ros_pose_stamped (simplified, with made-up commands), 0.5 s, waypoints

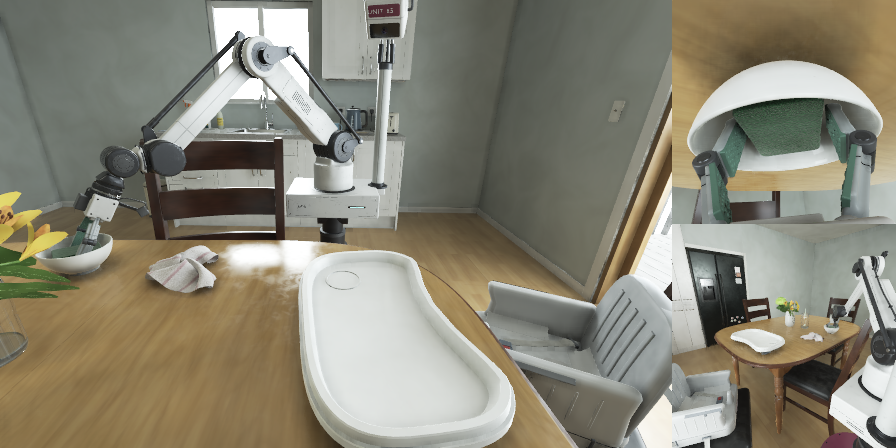R 649 -630 808, 37 -38 -85, 72 70 0, 76. Camera 1332 12 1163, -93 0 -37, 0 100 2
pose: {position: {x: 0.6485, y: -0.6296, z: 0.8082}, orientation: {x: 0.374, y: 0.886, z: -0.106, w: 0.253}}
gripper: {position: 0.0758}

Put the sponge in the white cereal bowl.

pose: {position: {x: 0.6463, y: -0.6276, z: 0.8245}, orientation: {x: 0.374, y: 0.886, z: -0.106, w: 0.252}}
gripper: {position: 0.0808}
